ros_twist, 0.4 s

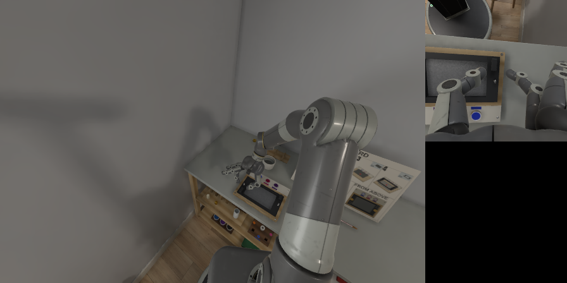R 495 49 72, -27 25 -93, 50 86 9, 41, tips 0 -33 176, 30 120 161, 0 31 178, -30 123 158. Base. Camera 22 167 807, 73 9 -68, 12 -99 0

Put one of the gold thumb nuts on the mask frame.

twist: {linear: {x: 0.217, y: -0.066, z: 0.026}, angular: {x: -0.16, y: -0.30, z: 0.78}}
gripper: {position: 0.040}
thumb: {thumb_x: 0.000, thumb_y: 0.000, thumb_z: 0.000}
index: {index_x: 0.000, index_y: -0.005, index_z: 0.005}
middle: {middle_x: 0.000, middle_y: -0.004, middle_z: 0.000}
ring: {ring_x: 0.000, ring_y: 0.000, ring_z: 0.000}
cmd_vel: {linear: {x: 0.000, y: 0.000}, angular: {z: 0.000}}
